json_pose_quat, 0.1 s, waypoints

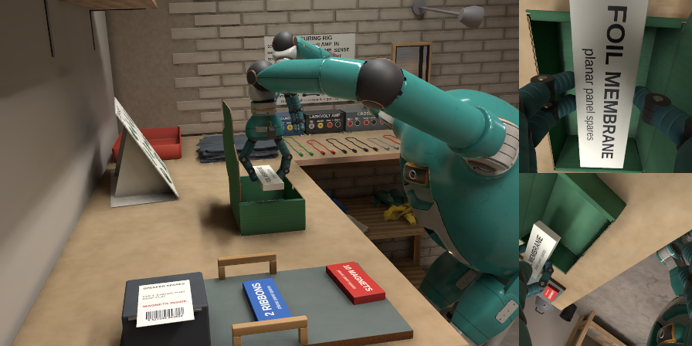R 469 -169 217, 12 43 -90, -72 -59 -37, 126, tips 0 -75 145, 12 74 147, -12 74 147. L 561 55 129, -1 0 -100, 100 0 -1, 45, tips 0 31 145, 12 -32 146, -12 -31 147. Base. Camera 749 1202 455, -14 -95 -27, -99 16 -3
{"right": {"position": [0.469, -0.169, 0.217], "rotation": [0.225, -0.890, 0.395, 0.033], "gripper": 0.126, "thumb": [0.000, -0.075, 0.145], "index": [0.012, 0.074, 0.147], "middle": [-0.012, 0.074, 0.147]}, "left": {"position": [0.561, 0.055, 0.129], "rotation": [0.002, -0.706, -0.708, 0.004], "gripper": 0.045, "thumb": [0.000, 0.031, 0.145], "index": [0.012, -0.032, 0.146], "middle": [-0.012, -0.031, 0.147]}, "base": [0.000, 0.000, 0.000]}

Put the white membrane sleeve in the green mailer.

{"right": {"rotation": [0.225, -0.891, 0.392, 0.029], "index": [0.012, 0.073, 0.147], "middle": [-0.012, 0.073, 0.147]}, "left": {"position": [0.561, 0.003, 0.128], "rotation": [-0.004, -0.710, -0.705, 0.004], "gripper": 0.030, "thumb": [0.000, 0.022, 0.144], "index": [0.012, -0.025, 0.146], "middle": [-0.012, -0.024, 0.146]}}
